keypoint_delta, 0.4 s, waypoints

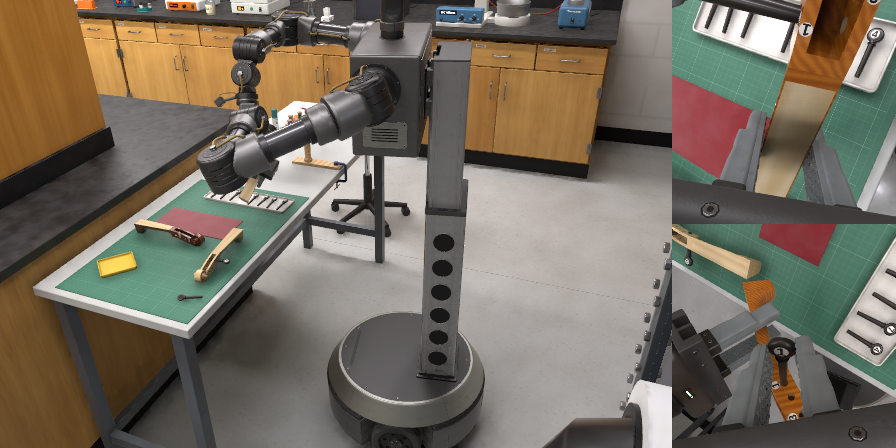R -300 717 1711, -2 90 -43, -20 42 88, 19. L -284 806 1647, -28 83 49, 89 42 -20, 27. Base. Camera 1759, -2 51 86, 100 4 0

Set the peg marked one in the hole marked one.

R503501499500502505503498498 L499500500476488505525511494 B500500499
